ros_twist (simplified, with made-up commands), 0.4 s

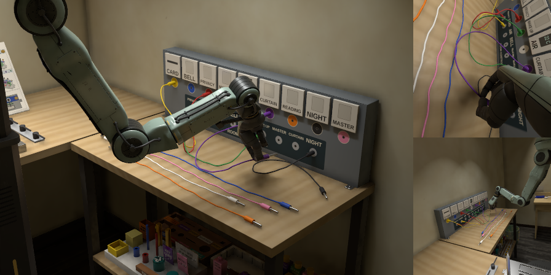R 635 -191 876, 15 -39 -91, 55 80 -25, 0, tips 22 47 128, 25 65 131, 8 54 76, -14 52 68. Camera -502 -1263 1620, 60 70 -39, 76 -66 0

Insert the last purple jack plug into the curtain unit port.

twist: {linear: {x: 0.161, y: 0.007, z: -0.019}, angular: {x: -0.04, y: 0.04, z: 0.22}}
gripper: {position: 0.000}
thumb: {thumb_x: 0.000, thumb_y: 0.000, thumb_z: 0.000}
index: {index_x: 0.000, index_y: 0.000, index_z: 0.000}
middle: {middle_x: 0.000, middle_y: 0.000, middle_z: 0.000}
ring: {ring_x: 0.000, ring_y: 0.000, ring_z: 0.000}
